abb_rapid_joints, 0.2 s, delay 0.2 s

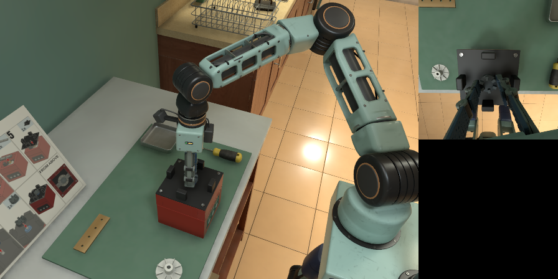R joints 57 62 88 114 -65 77 -143, 464 6 178, 0 0 -100, 28 -96 0, 37. Torso joints 436. Base. Camera 223 575 855, 24 -70 -67, -93 -36 5
MoveAbsJ [57.4,61.8,88.0,113.6,-64.5,77.4,-143.4], vmax, fine, tool0;
g_MoveTo 37.3;
Set_torso [435.6];
Set_base [0.0,0.0,0.0];

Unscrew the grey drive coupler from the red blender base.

MoveAbsJ [56.6,53.7,82.0,113.5,-58.0,70.1,-93.7], vmax, fine, tool0;
g_MoveTo 47.4;
